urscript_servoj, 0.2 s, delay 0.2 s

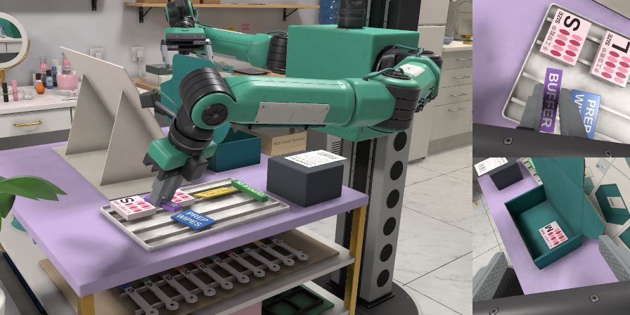R joints 102 78 -79 129 -60 55 -16, 461 -207 218, 29 73 -62, 93 -38 -1, 110. L joints 90 30 -82 42 -70 83 -65, 820 285 73, 12 -47 -88, -97 -24 0, 19. Torso joints 520. Base. Camera 1219 1019 406, -58 -76 -30, -80 60 3
servoj([1.7738, 1.3535, -1.3818, 2.2590, -1.0554, 0.9579, -0.2770]) # right
rq_move(0) # right
servoj([1.5770, 0.5269, -1.4348, 0.7245, -1.2172, 1.4474, -1.1411]) # left
rq_move(212) # left
set_torso([0.520])
set_base([0.000, 0.000, 0.0000])

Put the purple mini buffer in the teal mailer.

servoj([1.7580, 1.3624, -1.3928, 2.2713, -1.0692, 0.9393, -0.2859]) # right
servoj([1.5869, 0.6558, -1.4412, 1.0199, -1.2255, 1.4015, -0.9661]) # left
rq_move(255) # left
set_torso([0.530])
set_base([0.000, 0.000, -0.0003])
